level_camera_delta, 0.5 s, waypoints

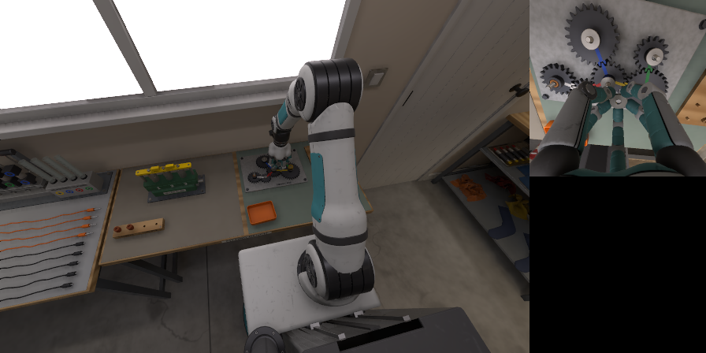R 68 777 596, 0 100 0, 84 0 -54, 23, tips 0 -19 146, 20 -6 147, 12 16 146, -11 16 147, -17 -6 146. Base. Head -12 56. Camera 854, 0 83 56, 100 0 0

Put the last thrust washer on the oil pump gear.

R394507470500500501485t500507496i488504493m494490494r507492495l508503495 E499500
